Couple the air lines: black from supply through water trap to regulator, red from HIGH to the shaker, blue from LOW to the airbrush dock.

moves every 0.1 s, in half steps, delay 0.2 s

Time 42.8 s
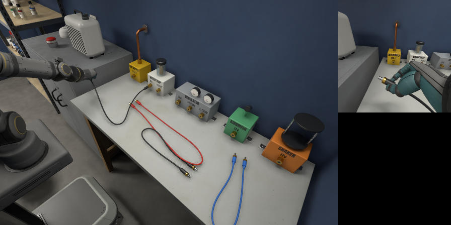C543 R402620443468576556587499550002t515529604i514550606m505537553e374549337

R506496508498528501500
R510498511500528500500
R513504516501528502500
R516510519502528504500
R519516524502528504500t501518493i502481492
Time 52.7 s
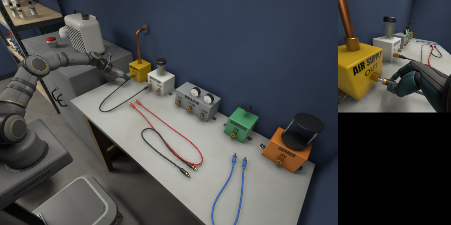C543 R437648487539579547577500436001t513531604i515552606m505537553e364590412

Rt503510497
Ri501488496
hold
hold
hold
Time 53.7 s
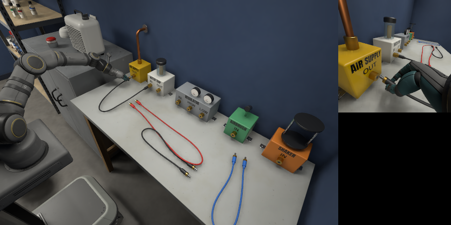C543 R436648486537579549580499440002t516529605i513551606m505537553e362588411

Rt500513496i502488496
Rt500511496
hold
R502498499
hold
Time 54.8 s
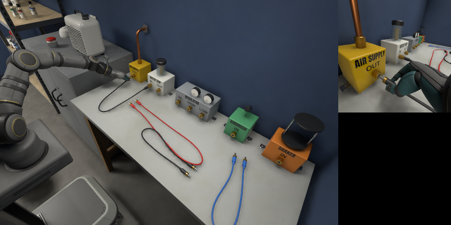C543 R437649486532577555588497453002t515529604i513551606m505537553e360584410

R507504501t499511496
R506504499
R505504497
R505504497
R504502498500502500500
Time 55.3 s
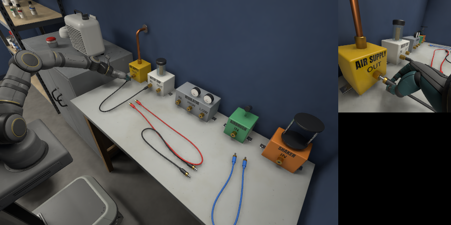C543 R438649487532577555588497453002t514529604i513551606m505537553e361585410

R501498502497510504500
R498494505496516506500
R498490505496520509500
R499490507496520509500t502514496i502486495
R499490507496520509500t503516495i503484494
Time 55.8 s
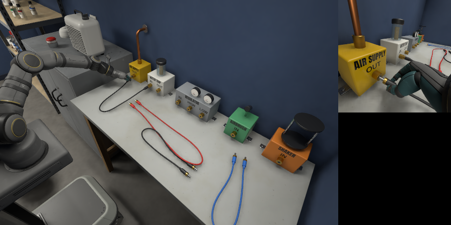C543 R439649487533578553586497450002t513529604i513551606m505537553e362586411

R499492507497516508500t504518494i503482493
R501494506498510505500t505519493i504479492
R502498504t505521491i504477490
Rt505522491i504476490
hold
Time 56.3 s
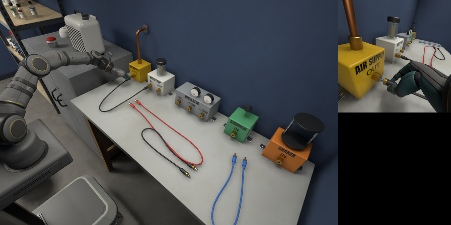C543 R438648487535581546579501439002t511530604i513551606m505537553e366590412

hold
hold
Rt506520491i503475489
R500498500
R498498496
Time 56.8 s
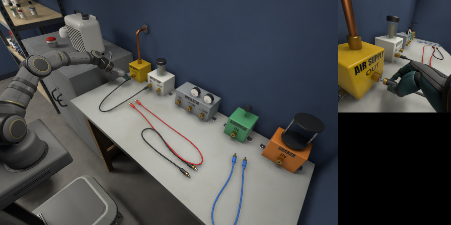C543 R438648487535582546579501438001t512531604i515552607m505537553e367590412

R496498491
R494498487
Rt503515494i503482493
Rt502509497i502488496
Rt501509497
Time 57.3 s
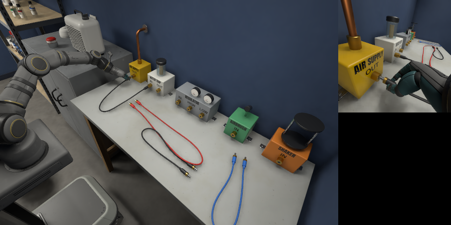C543 R437648487535581546579501439001t515530604i513551606m505537553e365589412

Rt501510497
hold
hold
R501504497501486493500
R499508494502474490500
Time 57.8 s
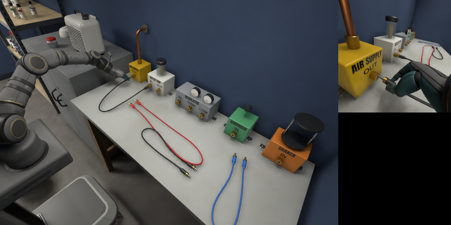C543 R437648486535581546579501439002t515529604i513551606m505537553e365588411

R499508494502474490500
hold
Rt500512496i502487496
Rt500511496i502488496
R501498497
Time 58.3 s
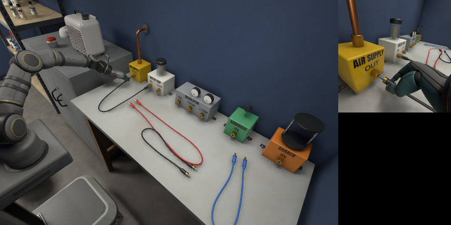C543 R437649485533579551586497449003t515529605i513551606m505537553e361585410

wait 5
R502500499
hold
hold
R507500501
R511500504t499511497
R512500505502500499500
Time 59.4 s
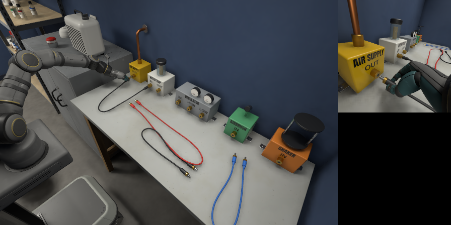C543 R436649485533579551586497449002t515529604i513551606m505537553e361585410

R510500506
R509500504
R508502503
R506504499
R505504497
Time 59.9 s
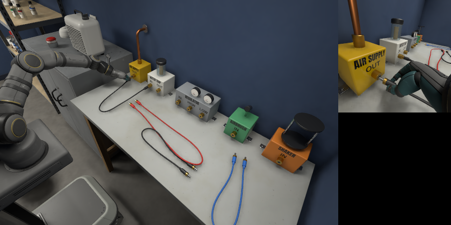C543 R438649486533579552586497449003t513529605i513551606m505537553e362586411

R505506497
Rt503512496
R503500501498506501500
R500494504497512504500
R498490505496516506500
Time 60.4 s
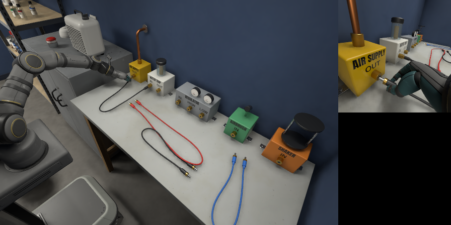C543 R439650486533579552586497449003t512529605i513551606m505537553e363587411

R496488506496518509500
R496488506496516509500
R497490508497516508500
R498492505
Rt502513496i502487496
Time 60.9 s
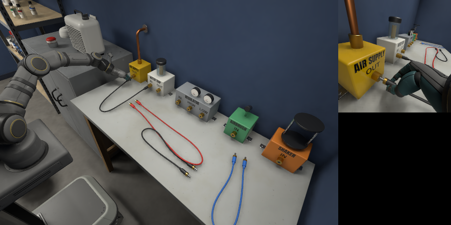C543 R439649487535581546581499441002t513529604i513551606m505537553e366590412

Rt503515495i503485495
Rt503517494i503483494
R503498501t503518493i504480492
Rt503520492i503478491
R504498503t504526488i503471486
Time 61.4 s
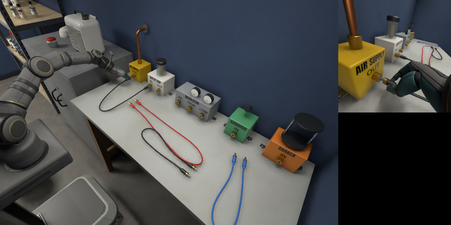C543 R438648488536582544578500437002t513530604i513552606m505537553e368592413

R503498510t504527487i497470484
R505500511t506527487
R508498512t507524488i504473487
Rt508526487i505472486
R508498507t508527486i506471485
